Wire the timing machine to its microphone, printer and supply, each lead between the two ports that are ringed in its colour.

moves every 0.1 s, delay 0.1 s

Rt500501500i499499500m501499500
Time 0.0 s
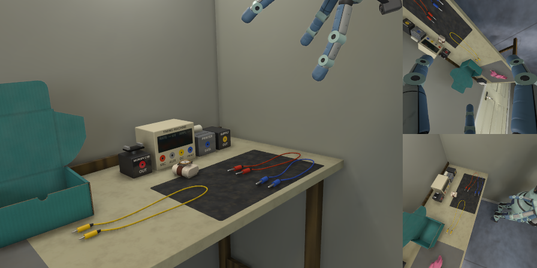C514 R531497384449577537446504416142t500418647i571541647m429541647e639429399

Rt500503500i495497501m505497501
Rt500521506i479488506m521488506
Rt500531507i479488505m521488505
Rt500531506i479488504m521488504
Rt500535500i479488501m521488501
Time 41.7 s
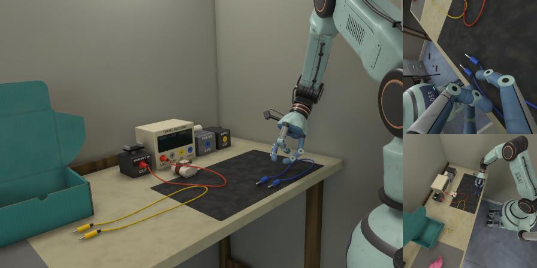C514 R549579484450571450550571550031t500528603i519511646m482511646e578470457

R497510489500497500500
R495515483500496500500
R495518480500495500500
R496518482500496500500
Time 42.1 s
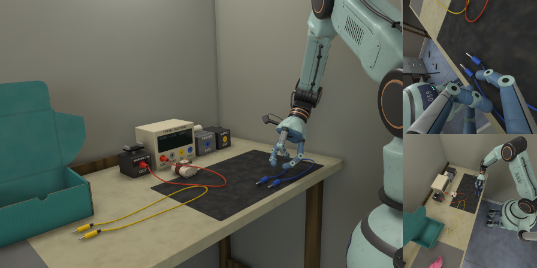C514 R548583480452571448548571552031t500528603i519511646m482511646e577471458

R498515487500498500500
R500512492
R500511496
R500508499
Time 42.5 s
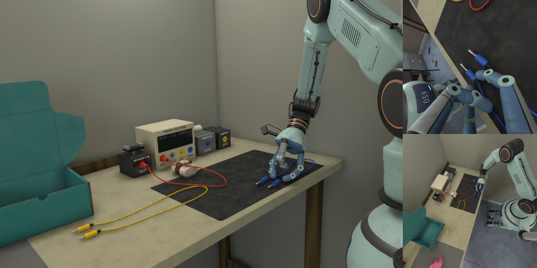C514 R546590474454571446546571554031t500528603i519511646m482511646e575473459

R500506500
R500504500m500500501
Ri499502502m500502502
Ri499505503m500505503
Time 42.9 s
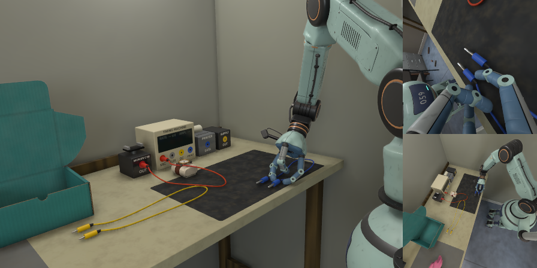C514 R547592474454571447546571554030t500528603i519508646m482508645e575475460

Ri499507504m499508504
Ri499510503m499511503
Ri500512502m498513503
hold
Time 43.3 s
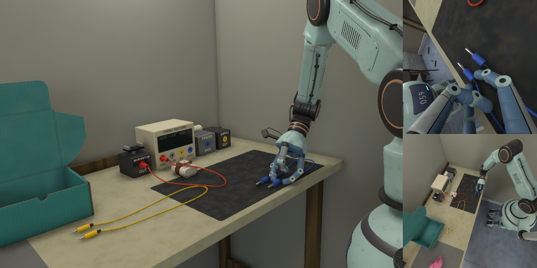C514 R547592474454571447546571554028t500528603i517508648m483508647e575474460

hold
hold
Ri486493496m514493496
Ri483491493m516491493
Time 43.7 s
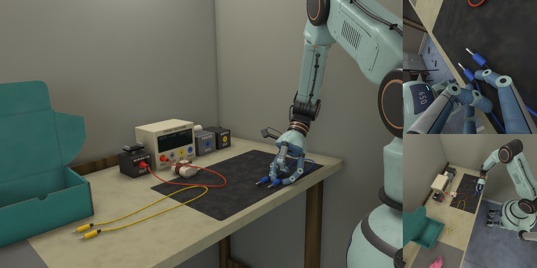C514 R547591474454571446546571554029t500528603i517509648m483509647e575474460

Ri486492493
Ri491497496m508497496
hold
Ri492499498m507499498
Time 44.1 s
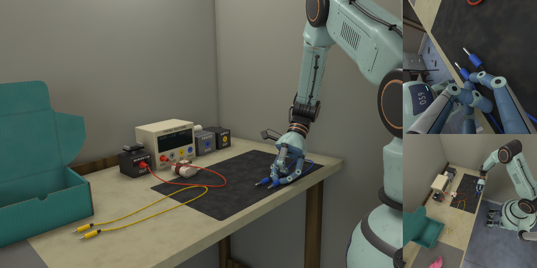C514 R546593474454571446546571554015t500528603i509502645m491502645e575475460

Rt500500499i491497496m508498497
hold
hold
hold
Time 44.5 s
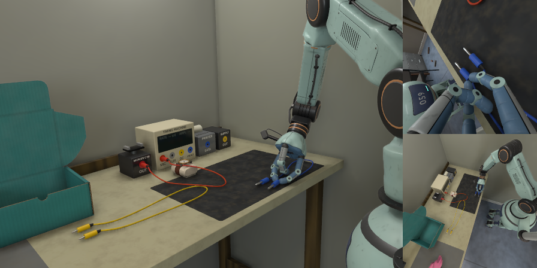C514 R546593474454571446546571554015t500528602i509502645m491502645e575475460

hold
R500494500t500499498
R500488500i489496494m510497495
R500480500t500500499i488495494m511496495
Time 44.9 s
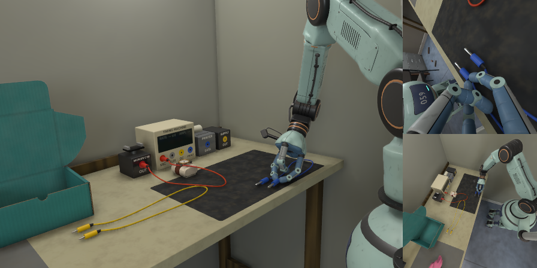C514 R546591474454571447546571554015t500528601i509502645m491502645e575474460

R500475499t500500501i487495493m512495494
R500478499m513496494
R500484500t500499498i487496493m513496493
R500492500
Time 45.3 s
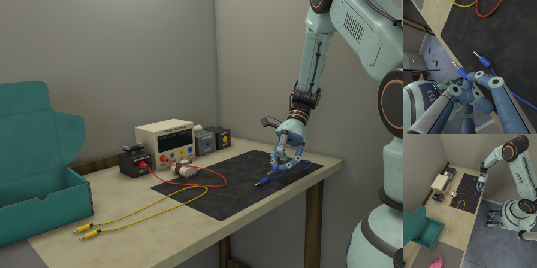C514 R546582473454571447546571554014t500528601i508498645m491499645e575468455

hold
hold
hold
R500503500
R500507500
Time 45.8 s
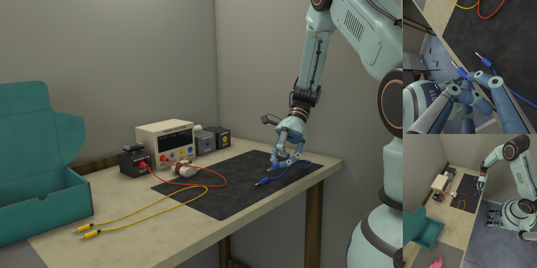C514 R546580473454571447546571554014t500527598i508497644m491498645e575466455

R500511501
R500514501
R500516500
R500516499
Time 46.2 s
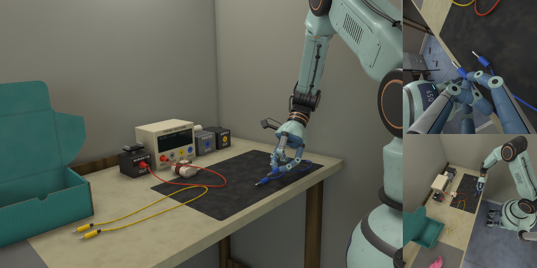C514 R546585474454571446546571554014t500527598i508497644m491498645e575469457

R500512500
R500509500
hold
R500501500
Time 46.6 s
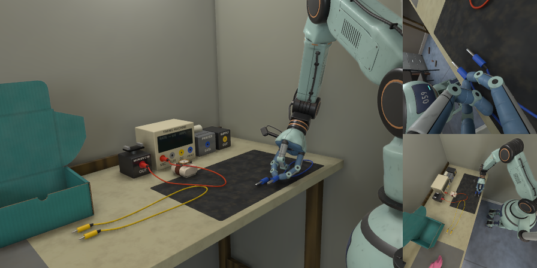C514 R546590474454571446546571554014t500527598i508497644m491498645e575473459

hold
hold
Rt500501502i505503500m495503500
hold
Rt500501503
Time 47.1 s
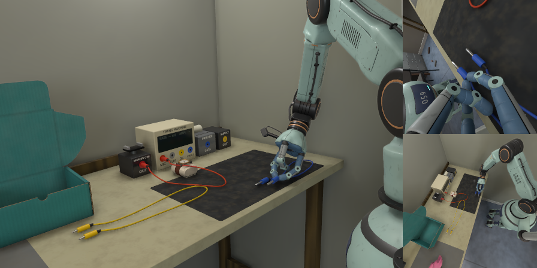C514 R546591474454571446546571554014t500527599i509498644m491498645e575473459

Ri504503500m496503500
Rt500499498i504506501m496506501
Rt500499498i505508502m496508502
Ri505508502m496508502
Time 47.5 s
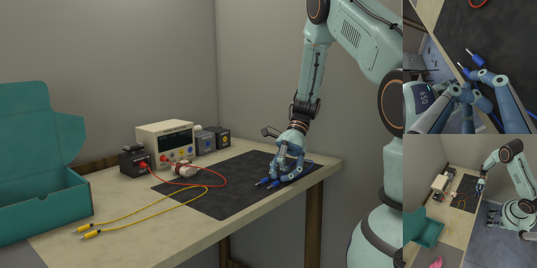C514 R546591474454571446546571554022t500528601i514502644m486502644e575473459

Rt500500499
Ri502503501
hold
Rt500500501m500501500
Ri500501500
Rt500501504
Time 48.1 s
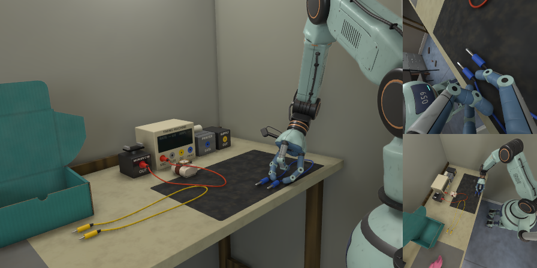C514 R546591474454571446546571554030t500527599i518510647m482510646e575473459

R500497500
R500493500
R500494499
R499497498
R498501497
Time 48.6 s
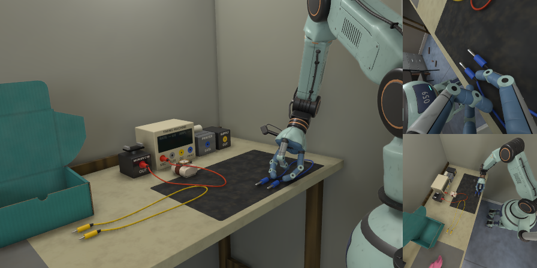C514 R546589473454571447546571554031t500528603i518510646m482510646e575472458

R498504496500499500500
R499507497
R499508498
R500507499
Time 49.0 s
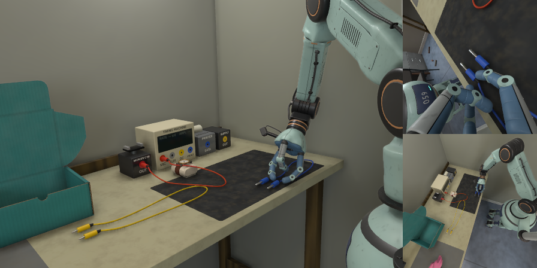C514 R546590472454571446546571554031t500528603i518510646m482510646e574472459

R500505500
hold
Ri499502501m500502501
Ri499504502m499504502
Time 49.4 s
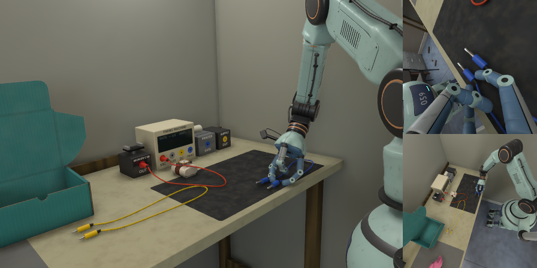C514 R546592472454571446546571554030t500528603i518509646m482509646e574474459

Ri499506502m499506503
Ri500507502m499508503
Ri501509501m499509502
Ri501510501m499510502
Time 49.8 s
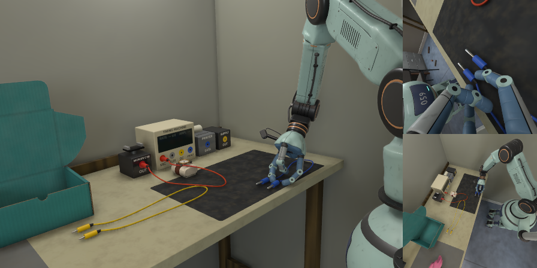C514 R546592472454571446545571554030t500528603i518509647m482509647e574473459

hold
hold
Ri489493499m512493498
Ri485491494m515491493
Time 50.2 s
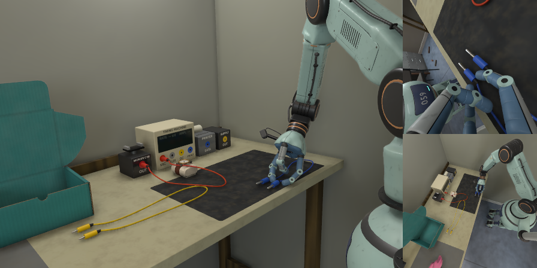C514 R546591472454571446545571554030t500528603i518511647m483510647e574473459

Rm514492494
Ri491495495m509494495
Ri492498497m508497497
Ri491497497m509497496
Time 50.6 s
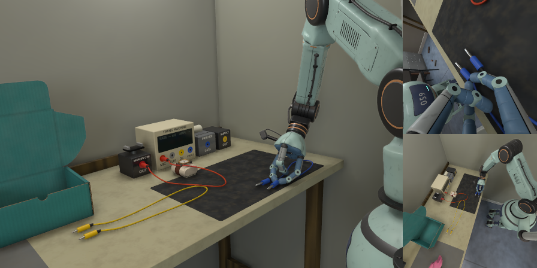C514 R546592472454571446546571554016t500528603i510503644m492503644e574474459

Rt500500499i490497496m510497495
hold
hold
R500495500t500499499
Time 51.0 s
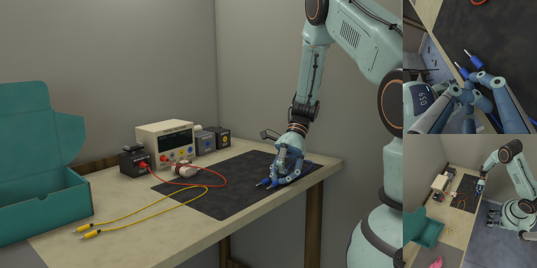C514 R546592472454571446546571554015t500528602i509502645m492501644e574474459

R500488500t500499498m511496494
R500480500m512495494
R500475500
R500478500t500500501m512495494
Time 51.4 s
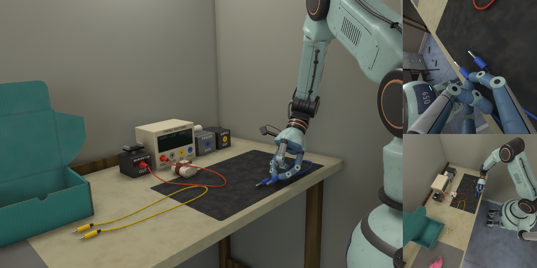C514 R546587472454571446546571554014t500528600i509501645m492500644e574470457

R500484500
R500492500
hold
hold
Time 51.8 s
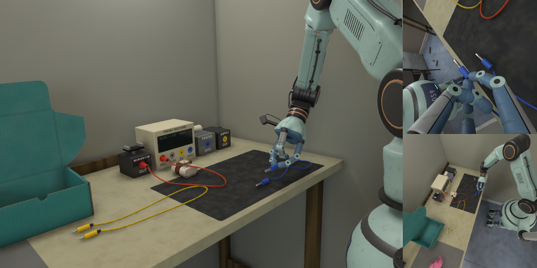C514 R546580472454571446546571554014t500527601i510500645m493498644e575466454

R498498501500502500500
R496496503501505500500
R494492506502508500500
R491488508503512500500
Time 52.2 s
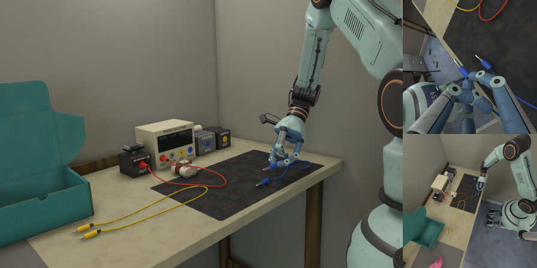C514 R545579473452571448548570553014t500528601i510500645m493498644e575465453

R488486511503516500500
R486484512503518501500
R485483513503518501500
R484483514503518501500
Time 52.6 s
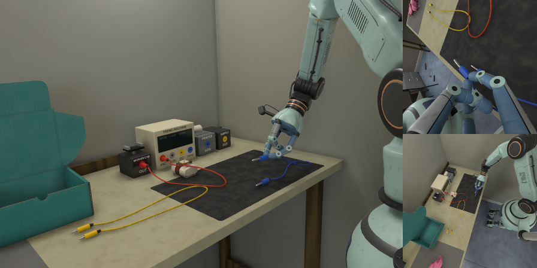C514 R539574478443573463558568544014t500528601i510500645m493498644e575459448

R482486515502518501500
R481490517501519501500
R479494518500519501500
R478497520500518502500
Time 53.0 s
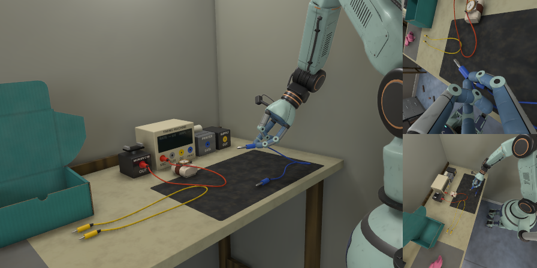C514 R532568485434573482568568529014t500528601i510500645m493498644e574453442

R477499521499519502500
R477500521499519502500
R476500521498519502500
R475501521498518502500
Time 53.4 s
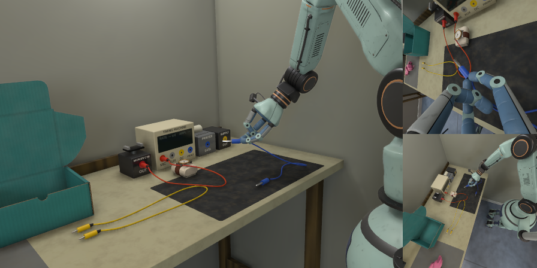C514 R522567495430572500571570508014t500528601i510500645m493498644e571453442

R476503521497518503500
R477505521496519503500
R478508520496518503500
R479512519495517502500
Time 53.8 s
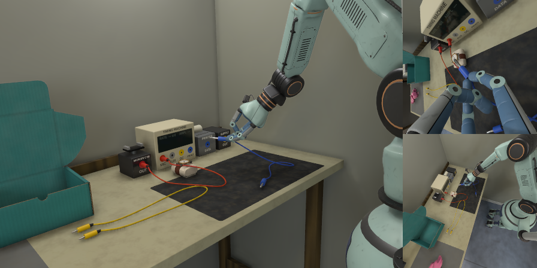C514 R512568505430570515568572485014t500528601i510500645m493498644e566455443

R479515518494518502500
R480517517494518503500
R481518516494518503500
R482519516494517502500
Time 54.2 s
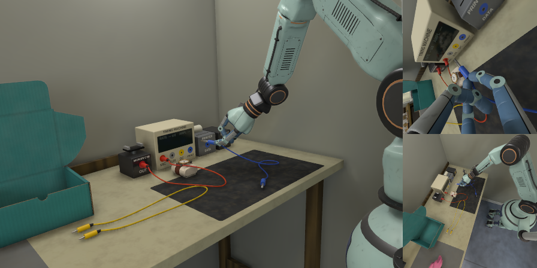C514 R503574513433569527558572462014t500528601i510500645m493498644e560461446

R484517514494515502500
R487515511495513502500
R492511508497510501500
R495507505498506501500
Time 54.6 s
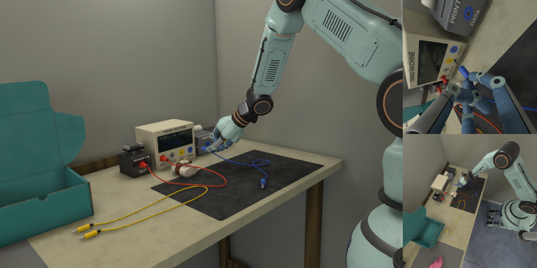C514 R497582520438570535545569444014t500528601i510500645m493498644e554468449

R497503502499503501500
hold
hold
hold
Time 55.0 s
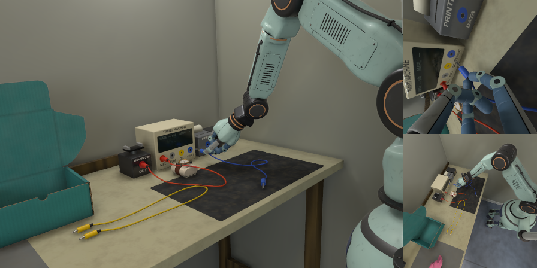C514 R495584521439570538541568440014t500528601i510500645m493498644e552469450

hold
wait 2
R499500502
R497501504500499499500
R495502506499498499500
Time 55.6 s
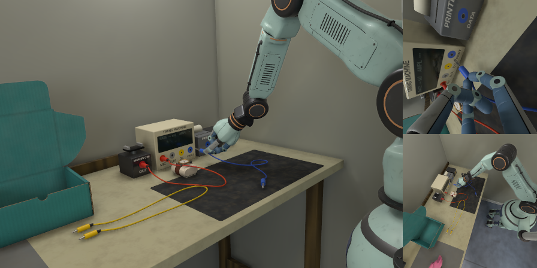C514 R495584522439570538541568440014t500528601i510500645m493498644e552469450

R494502507
R493501507499499499500
R493501505
R495502504
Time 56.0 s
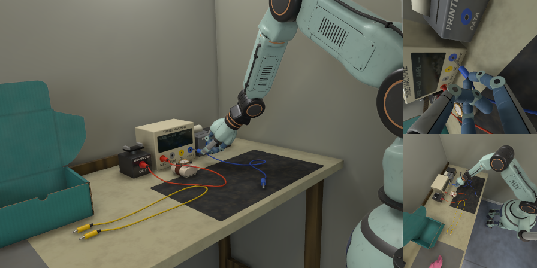C514 R492584524439571535544567440014t500528601i510500645m493498644e551472451

R495502503
R495502502
R495502502
R496501503
